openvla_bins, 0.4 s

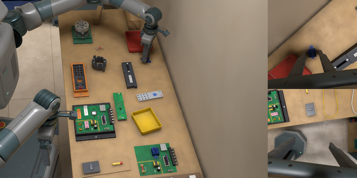R -307 217 1472, -10 67 74, -11 73 -68, 128. L 65 -172 2065, -10 67 73, -35 66 -66, 48. Camera 2207, 10 -67 -73

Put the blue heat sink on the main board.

128 128 128 128 128 128 255 127 129 129 128 128 128 95
